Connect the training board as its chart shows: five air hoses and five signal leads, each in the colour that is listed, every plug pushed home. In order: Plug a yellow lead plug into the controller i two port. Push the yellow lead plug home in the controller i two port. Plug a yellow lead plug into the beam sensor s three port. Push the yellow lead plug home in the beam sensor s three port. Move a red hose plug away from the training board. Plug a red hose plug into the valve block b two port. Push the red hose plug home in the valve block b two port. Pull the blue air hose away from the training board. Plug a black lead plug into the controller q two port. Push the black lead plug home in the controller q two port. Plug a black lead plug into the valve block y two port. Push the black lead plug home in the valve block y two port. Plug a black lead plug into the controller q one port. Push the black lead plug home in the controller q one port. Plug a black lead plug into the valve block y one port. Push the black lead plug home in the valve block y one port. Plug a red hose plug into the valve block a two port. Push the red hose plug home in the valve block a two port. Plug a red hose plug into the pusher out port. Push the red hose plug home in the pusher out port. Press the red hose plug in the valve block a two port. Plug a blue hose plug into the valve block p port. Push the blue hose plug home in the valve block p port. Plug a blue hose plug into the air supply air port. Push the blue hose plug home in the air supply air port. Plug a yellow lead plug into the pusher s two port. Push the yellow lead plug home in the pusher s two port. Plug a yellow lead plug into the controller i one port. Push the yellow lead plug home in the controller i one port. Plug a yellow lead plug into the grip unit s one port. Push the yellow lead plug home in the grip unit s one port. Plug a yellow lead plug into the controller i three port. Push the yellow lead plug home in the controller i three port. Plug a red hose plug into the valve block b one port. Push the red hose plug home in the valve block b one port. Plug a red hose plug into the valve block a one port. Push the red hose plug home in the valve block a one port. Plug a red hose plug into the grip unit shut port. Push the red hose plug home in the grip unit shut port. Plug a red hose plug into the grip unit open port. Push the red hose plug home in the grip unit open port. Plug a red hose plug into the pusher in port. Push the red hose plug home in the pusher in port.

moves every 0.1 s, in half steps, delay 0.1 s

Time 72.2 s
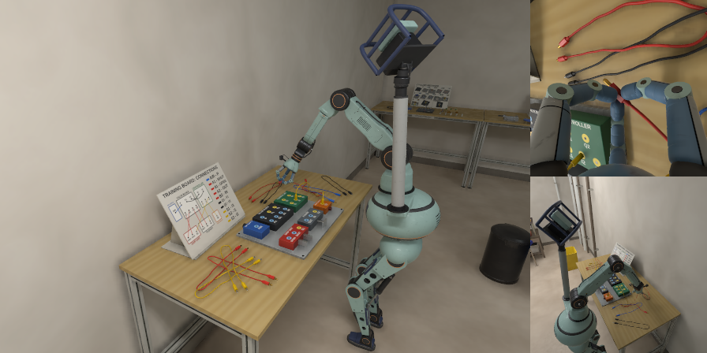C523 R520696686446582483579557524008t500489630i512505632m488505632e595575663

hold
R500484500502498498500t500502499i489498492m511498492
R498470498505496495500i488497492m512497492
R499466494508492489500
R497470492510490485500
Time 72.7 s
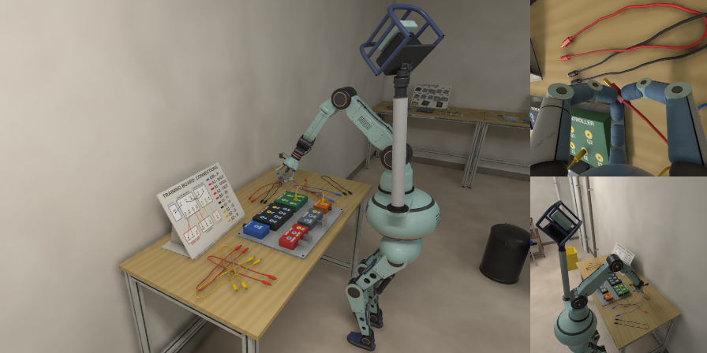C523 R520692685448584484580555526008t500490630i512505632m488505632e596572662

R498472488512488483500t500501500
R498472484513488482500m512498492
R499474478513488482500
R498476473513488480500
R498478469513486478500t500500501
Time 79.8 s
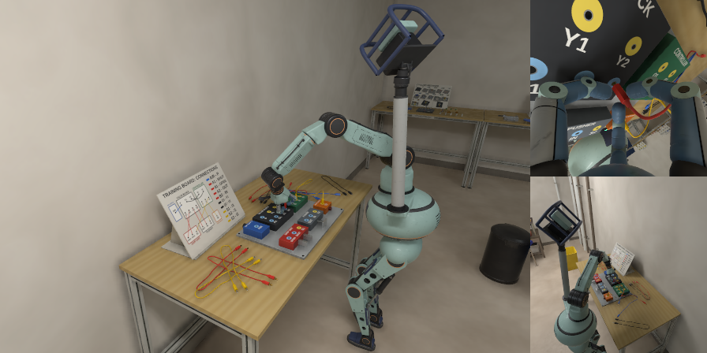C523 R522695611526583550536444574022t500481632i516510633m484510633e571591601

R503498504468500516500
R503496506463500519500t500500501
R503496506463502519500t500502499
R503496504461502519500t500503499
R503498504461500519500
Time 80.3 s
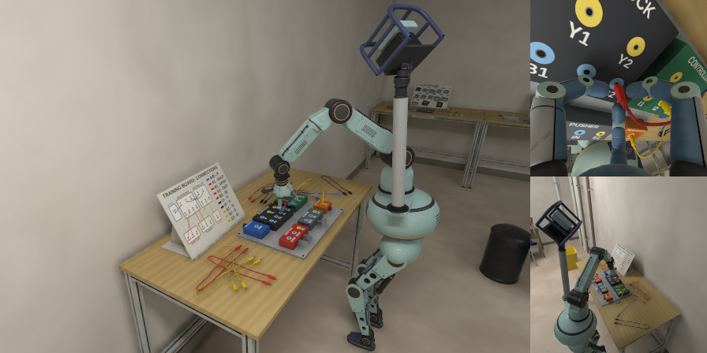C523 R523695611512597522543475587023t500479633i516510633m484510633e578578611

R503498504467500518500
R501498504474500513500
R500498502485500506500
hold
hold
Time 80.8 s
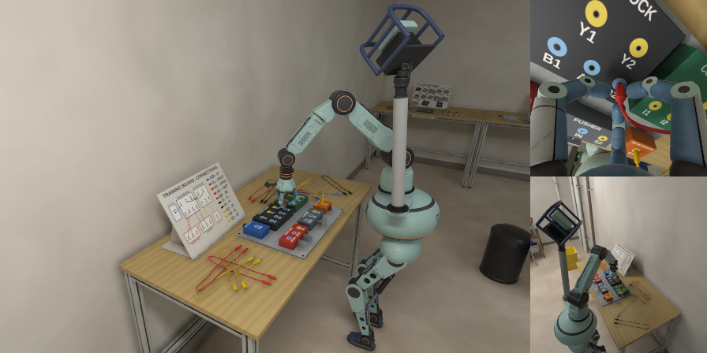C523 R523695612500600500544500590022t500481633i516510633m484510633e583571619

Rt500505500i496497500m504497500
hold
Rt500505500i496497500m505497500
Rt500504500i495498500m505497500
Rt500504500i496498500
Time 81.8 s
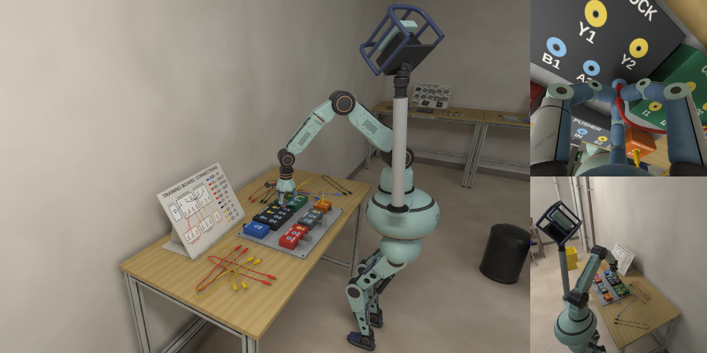C523 R523695612501600500544500590006t500489631i511505631m490505631e583571619

R500504500t500508494i486493488m514493488
R500512500t500509494i485493488m515493488
R500518500
R500522500500500500500i484492488
R500526500t500510494m516492488
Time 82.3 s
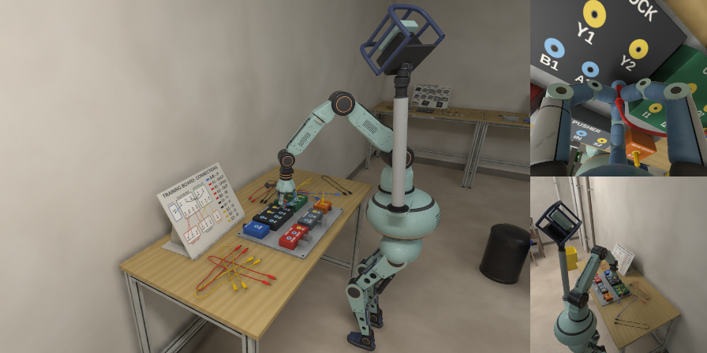C523 R523697612500600500544500590006t500489630i511506630m490505630e583572619

Rt500511493i483491486m517491486
Ri482490486m518491486
R502508500t500511492i482490485m518491485
R502502500
R500498500
R500494500
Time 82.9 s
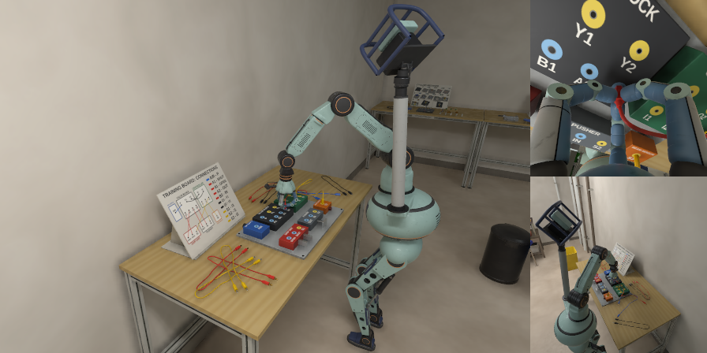C523 R523698612500600500544500590006t500489630i511505631m490505631e582572619

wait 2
Rt500510492i483491486m517492486
hold
R500494500t500509493i484492487m516492487
hold
R502494498i485492487m515492487
Rt500509494m515493488
R500494500
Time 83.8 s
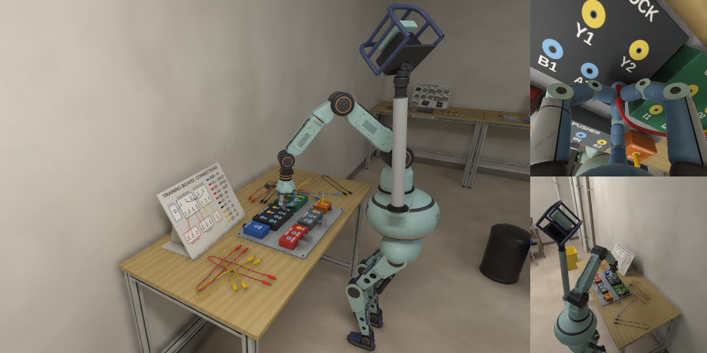C523 R523697612500600500544500590006t500489630i511505631m490505631e583572619

Rt500508494i486493488m514493488
Rt500504497i492496495m508496495
R502498500t500500499i499500500m501500500
Rt500498500i502501500m498501500
Rt500496500i504502500m496502500
R500492498t500494500i505503499m495503499
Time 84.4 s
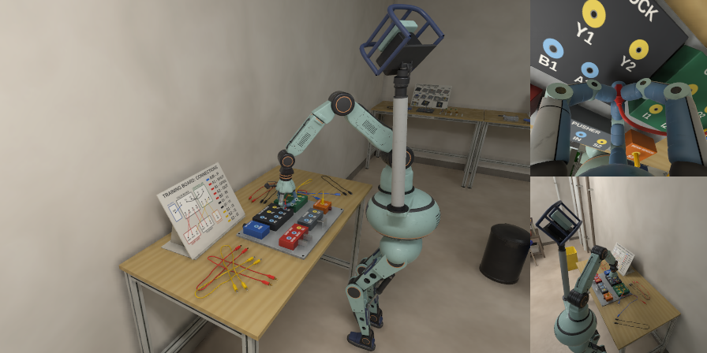C523 R523697612500600500544500590009t500488631i512506632m489505632e583572619

R500484500t500494501i504503500m495504500
R500466500
R500446502
R493436521500502500500i500501501m500501501
R480438556500504500500
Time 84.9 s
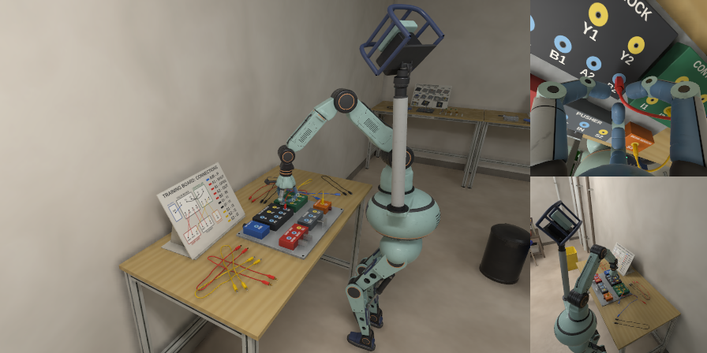C523 R523689612500600500544500590022t500481632i516509632m483509632e586568620

R472456589500504500500
R471480613500504500500
R479496624
R489500628500504500500
R507500626
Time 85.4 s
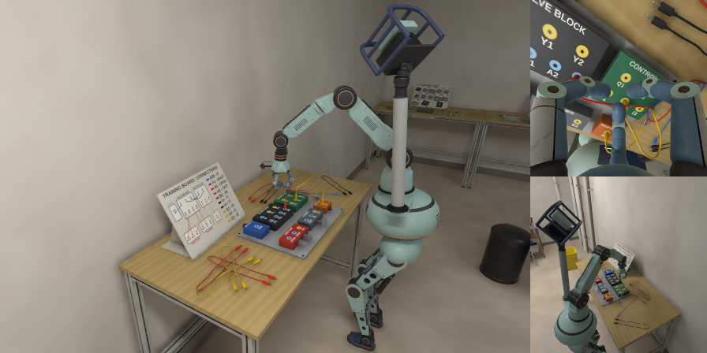C523 R517680636500600499547501588022t500481632i516510633m484510633e588567631

R523500626502504500500
R540504622
R553512616502504500500
R566524608
R574538597502504500500
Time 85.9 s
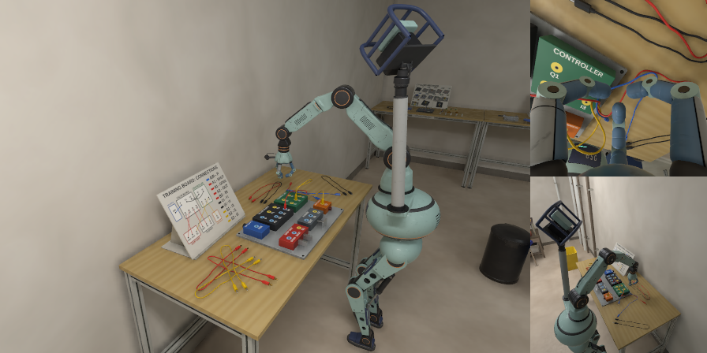C523 R524681670500600499550501587022t500481632i516510633m484510633e591568645

R565544573
R548542549
R530550528502502500500
R520574517
R515572512500502498500
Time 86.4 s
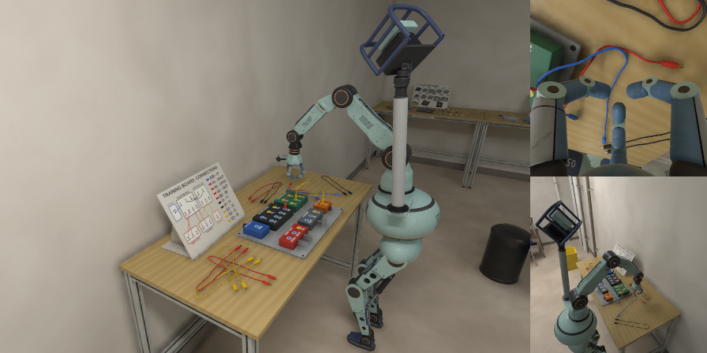C523 R540695688499600500552500585022t500481632i516510633m484510633e593573657

R505536505
hold
hold
hold
hold
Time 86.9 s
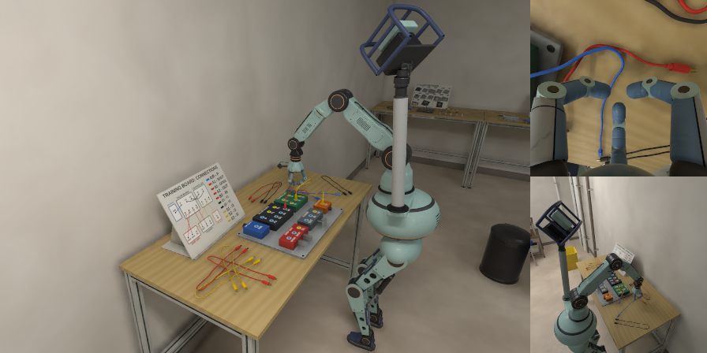C523 R541702689500600500553500585022t500481632i516510633m484510633e591575658

R500502500
R500504500
hold
hold
hold
R500512500
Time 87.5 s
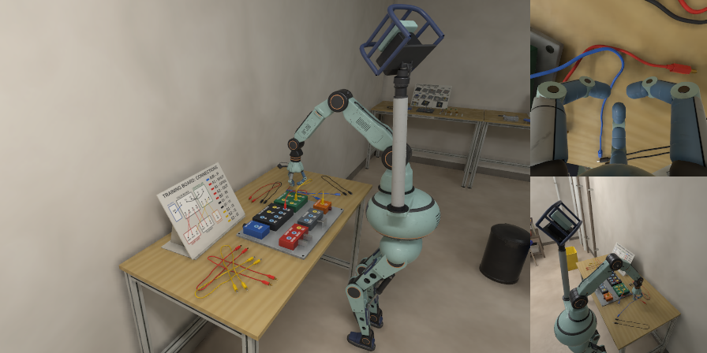C523 R541702689500600500553500585022t500481632i516510633m484510633e591576658

R500524500
R498530502
R498530502
R500528500
R500524500
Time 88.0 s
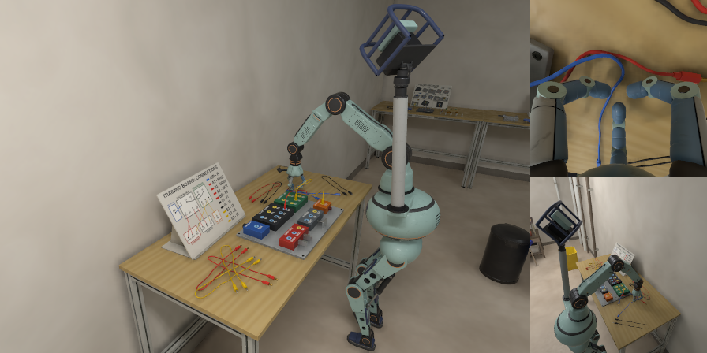C523 R541709689500600500553500585022t500481632i516510633m484510633e589579660

R500518500
R500512500
R500508500
hold
hold
Rt500505500i496497500m504497500
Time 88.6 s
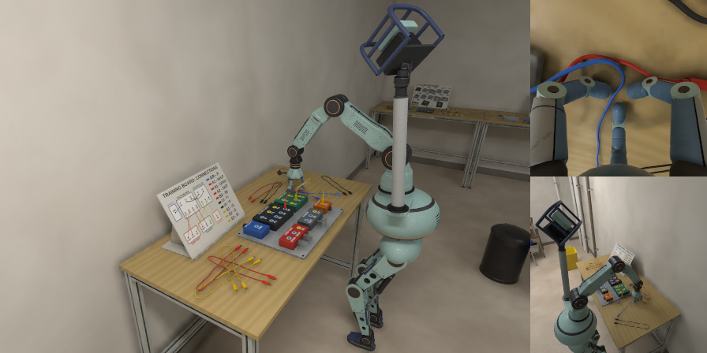C523 R541712689500600500553500585022t500481632i516510632m484510633e587582661

hold
Ri496497500m504497500
Rt500504500i496498500m504498500
Ri496498500m504498500
Rt500504500i496498500m504498500
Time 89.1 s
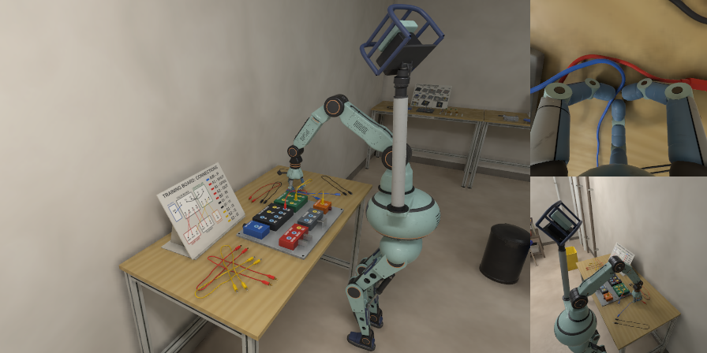C523 R541712689500600500553500585008t500488632i510506632m490506632e587582661

Rt500504500i496498500m504498500
Rt500504500i496498500m504498500
Rt500505500i496497500m504497500
Rt500505500i495497500m504497500
Rt500501499i499499499m505497499
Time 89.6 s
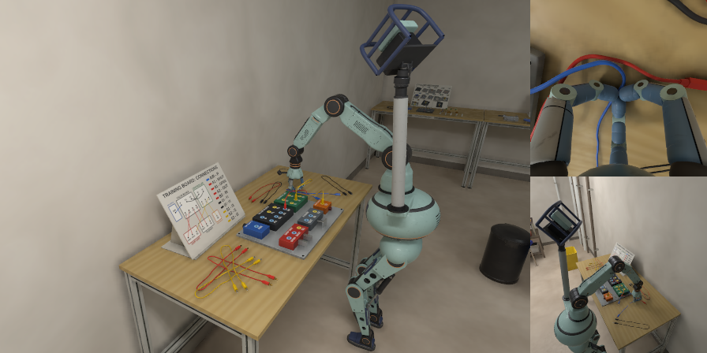C523 R541712689500600500553500585002t500491634i508505634m493505634e587582661

Rm504498499
Rt500505496i494496495m506496495
Rt500509495i490494493m509495493
Rt500511493i487492490m512493490
hold
hold
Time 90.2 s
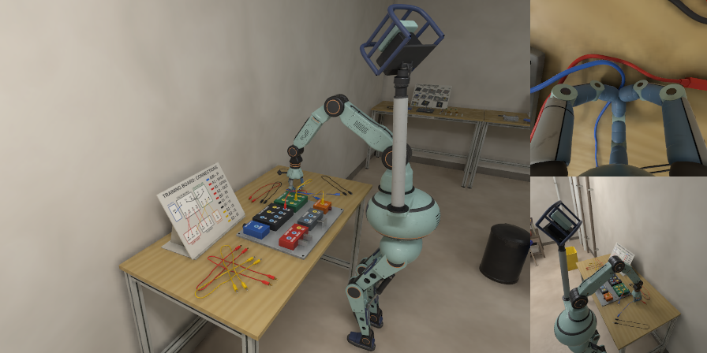C523 R541712689500600500553500585001t500491633i508505633m494504633e587582661

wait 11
R500498500
R500488500
R500480500
R500476500
R500476500
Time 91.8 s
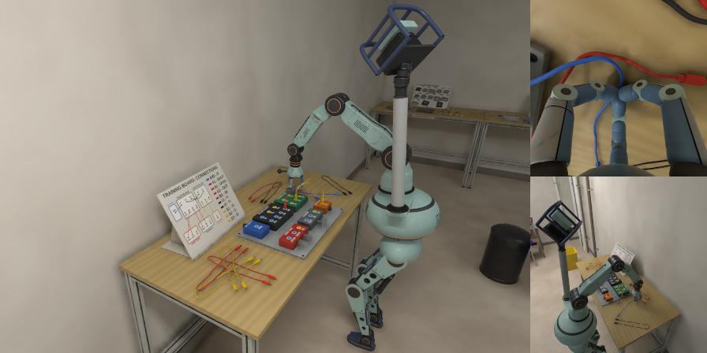C523 R541709689500600500553500585000t500492633i508504633m494504633e588580660

R500478500
R500482500
hold
hold
hold
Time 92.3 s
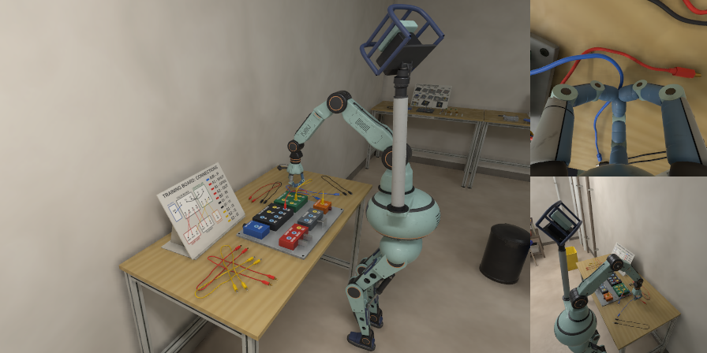C523 R541705689500600500553500585000t500492633i508504633m494504633e590577659

R502496518
R505490539
R507486555
R509484566
R515486571
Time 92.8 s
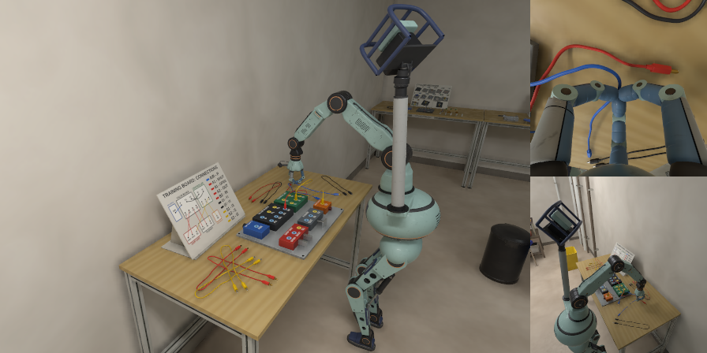C523 R542702700500600500553500585000t500492633i507504633m494504633e592578663

R518490573
R523496570
R529500570502500500500
R531502569
R532502563
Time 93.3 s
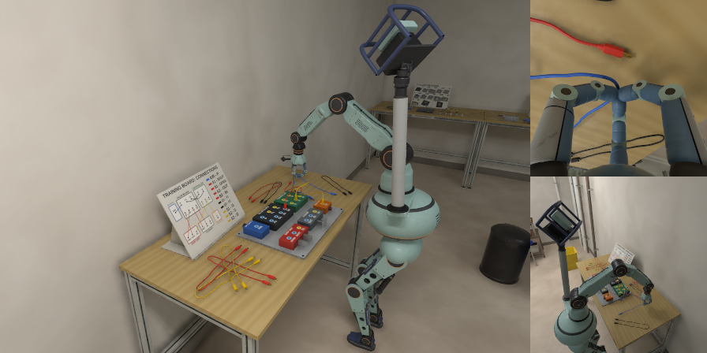C523 R549701719500600500553500585000t500492633i507504633m494504633e596582672

R524502548
R514502532
R514502530
R518502533
R513500524
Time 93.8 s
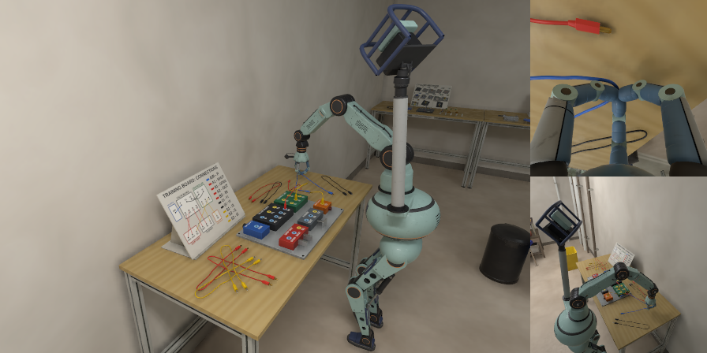C523 R554702730500600500553500585000t500492633i507504633m494504633e599585678

hold
hold
hold
hold
R508502519
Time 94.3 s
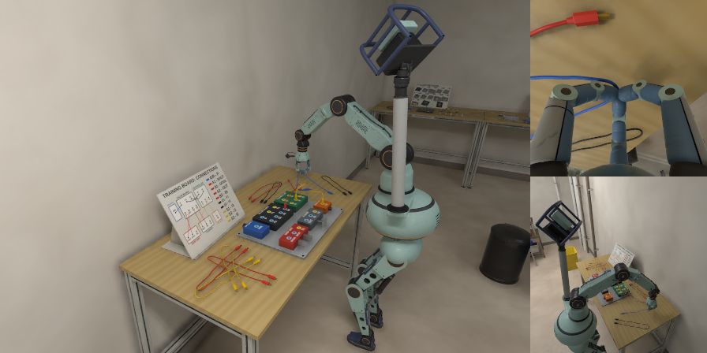C523 R555701731500600501553500585000t500492633i507504633m494504633e599585678

R517502539
R526504558
R531504567
R533504571
R531504569
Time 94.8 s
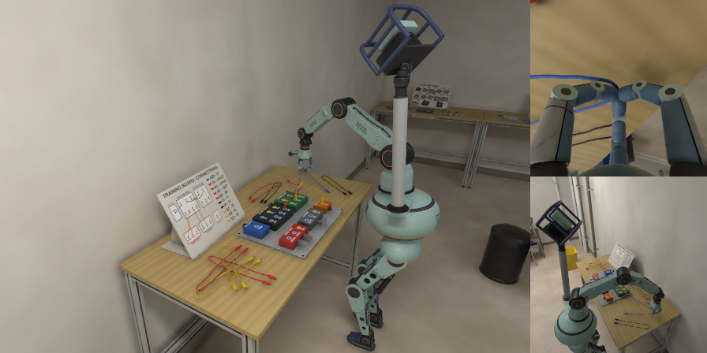C523 R561702744500600500553500585000t500492633i507504633m494504633e602590684

R523504552
R514502532
R514500532
R515502536
R511502524
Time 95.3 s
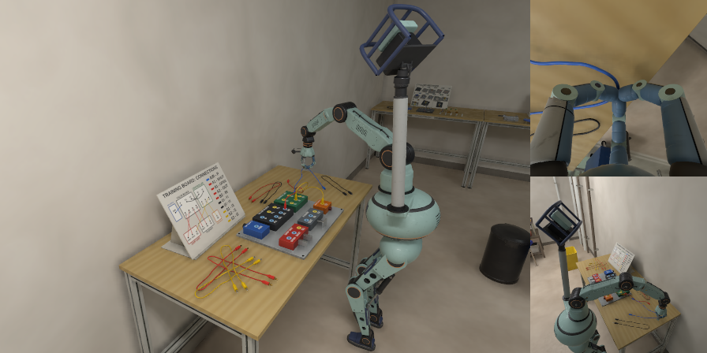C523 R566703756500600500553500585000t500492633i507504633m494504633e605597691

R505500509
hold
hold
hold
R516498516
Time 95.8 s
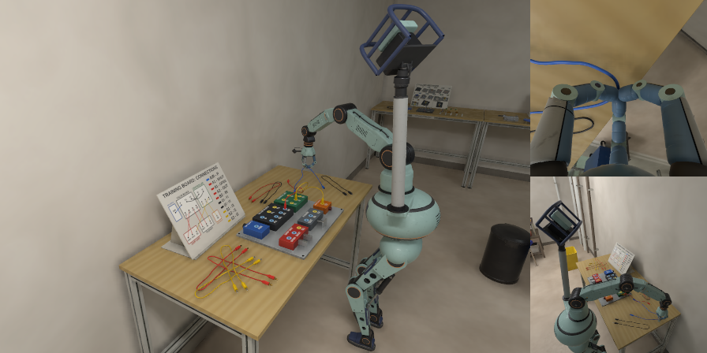C523 R567703758500600501553500585000t500492633i507504633m494504633e606599692

R532494533
R548492547
R559490558
R562490563
R551494557
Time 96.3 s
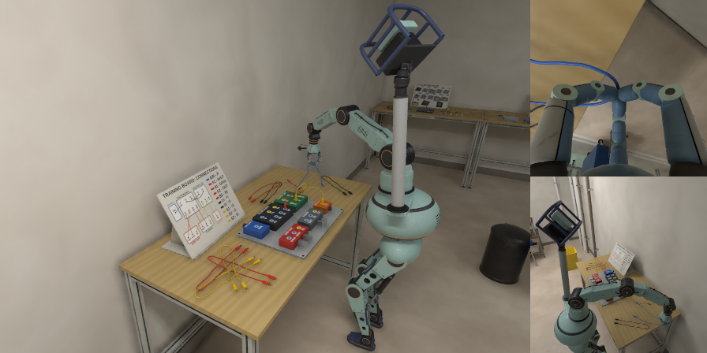C523 R580701771500600500553500585000t500492633i507504633m494504633e613604698

R510504528500500500500
R468516496
R440520468
R431518456
R430516450
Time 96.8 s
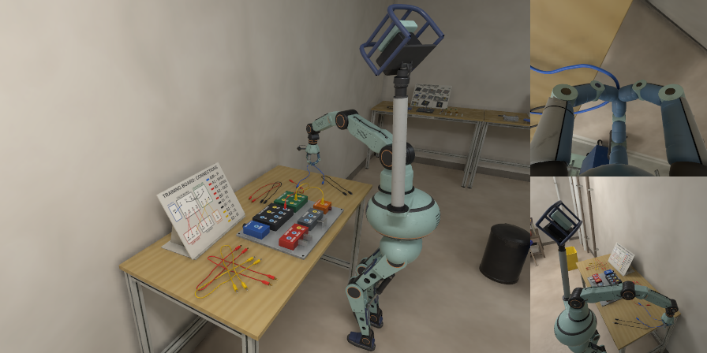C523 R572704769500600500553500585000t500492633i507504633m494504633e609608698

R434516451
R450514463
R471514478
R480524485
R483532488
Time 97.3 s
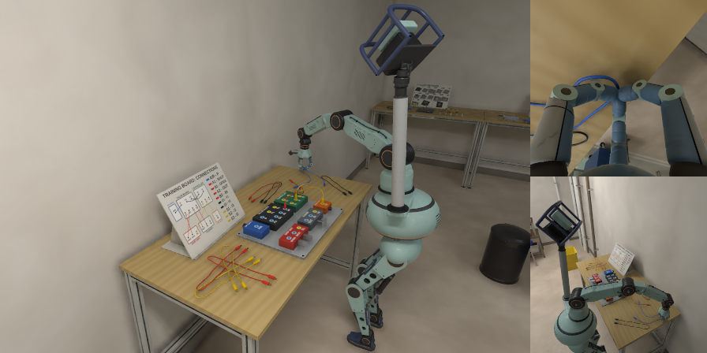C523 R561709761500600500553500585000t500492633i507504633m494504633e603609694

R489524492
hold
hold
hold
hold
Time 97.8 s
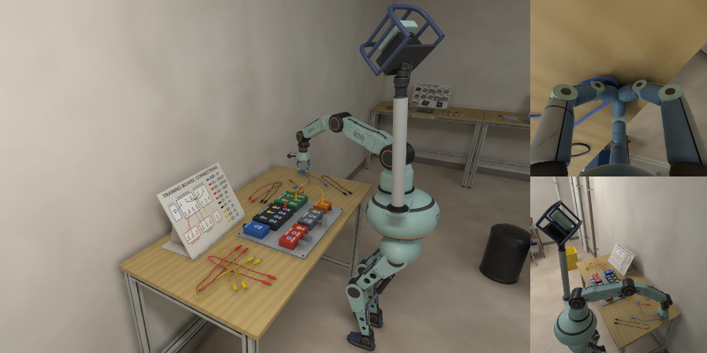C523 R559712760500600500553500585000t500492633i507504633m494504633e602611694

Rm511493490
R500498500t500505495i493496493m506496493
R500486500t500496498i502502497m497501497
R500468500t500490499i508505499m490505499
R500446500t500489500i509506500m489506500
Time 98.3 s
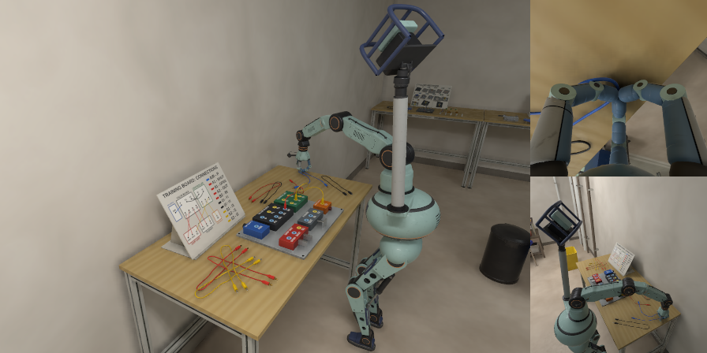C523 R559709760500600500553500585006t500488632i509505631m491505631e602609693

R500430500m491505502
R502436498t500497500i504502501m496502501
R500450500
R500474500t500501500
hold
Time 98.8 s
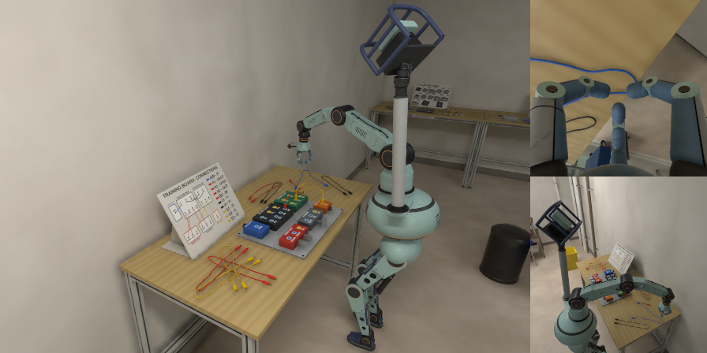C523 R559694760500600500553500585023t500480632i517510632m483510632e604601691

hold
hold
R500470500
R500444500
R500442500
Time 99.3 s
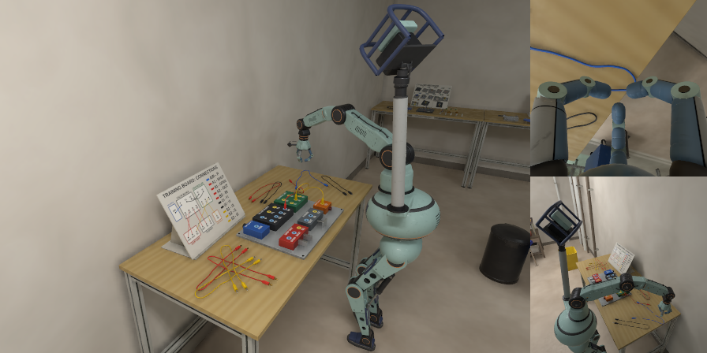C523 R559690760500600500553500585022t500481632i517510633m483510632e604600691

R500456500
R500446502
R500436500
R500456498
R500486500
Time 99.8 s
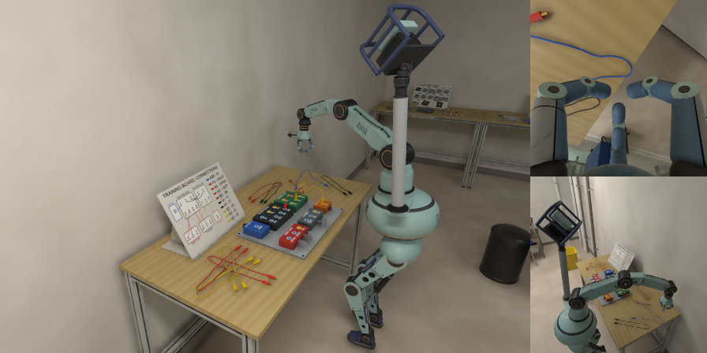C523 R559675760500600501553500585022t500481632i517510633m483510632e606592688

hold
hold
hold
B501504500
B503511500
B505519500
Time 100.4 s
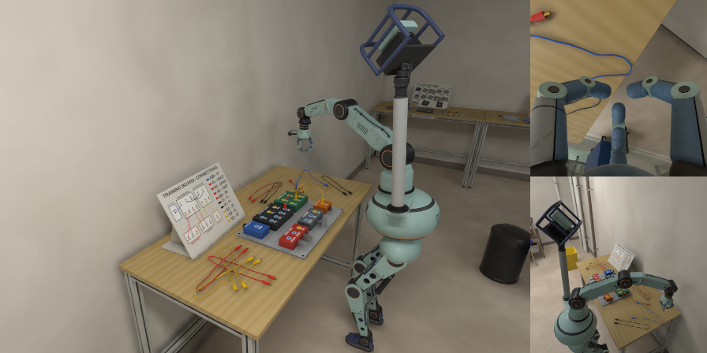C523 R559675760500600500553500585022t500481632i517510633m483510632e605593688

B507526499
B508531499
B508532499
B508531500
B507527500
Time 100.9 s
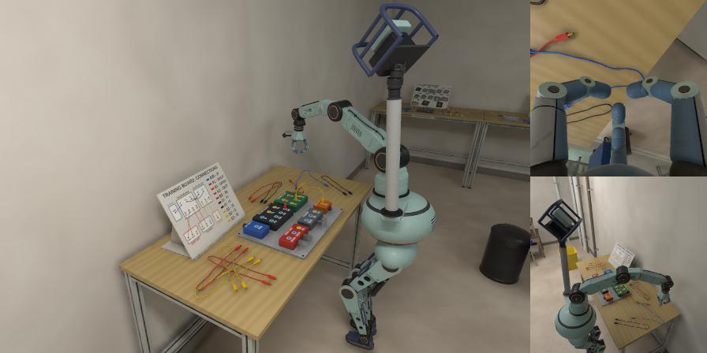C523 R548675748500600500553500585022t500481632i517510633m483510632e593593676

B506522499
B504515499
B502508500
hold
hold
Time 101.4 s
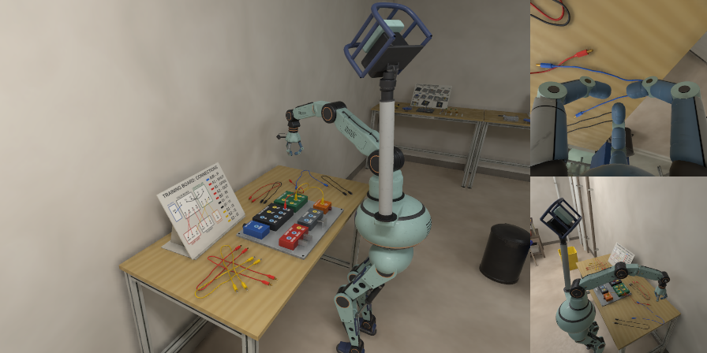C523 R541675742500600500553500585022t500481632i517510633m483510632e587593671

hold
hold
hold
R491500481504498499500t500491500i507504500m493504500
R480500457506498497500t500484503i513508503m487508503
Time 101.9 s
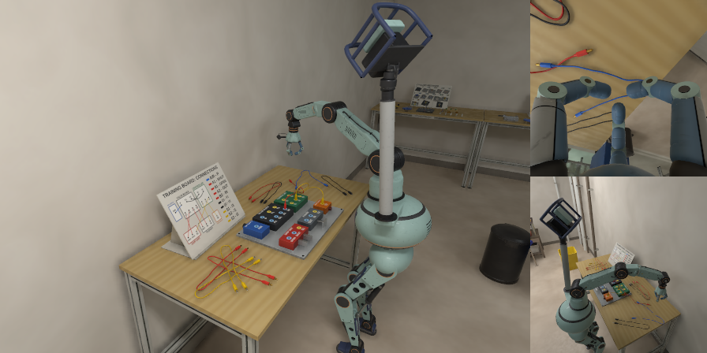C523 R541675742500600500553500585022t500481632i517510633m483510632e587593671

R465498429507498495500t500486503m488507503
R454500409507496495500
R451500399506496497500t500498501
R448500392506498497500
R446498390504498497500
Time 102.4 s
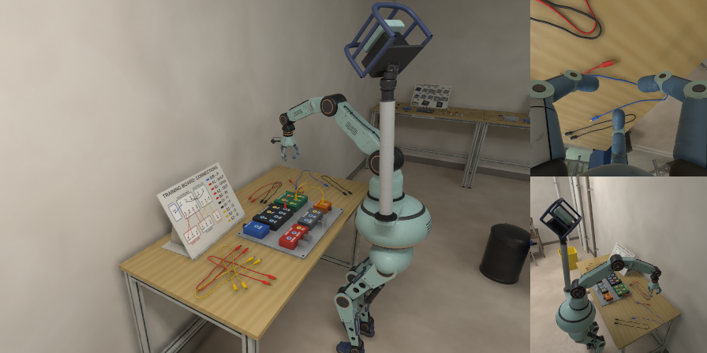C523 R530675720503600508551492586052t500466635i529517635m470517635e581577654

R444498388504498497500
R446500390504498497500
R446502388504498497500
R446504388504498497500
R446510390504498497500
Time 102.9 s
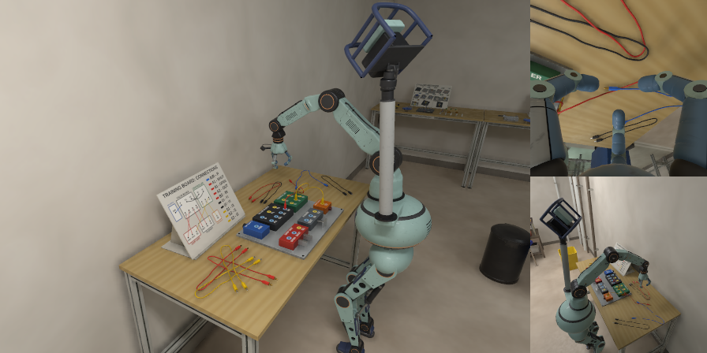C523 R516675690506599513549485586052t500466636i529517635m470517635e575571638

R448518394502498498500
R448526394504496499500
R449538398504496497500
R454548405505498495500
R465548429504498497500
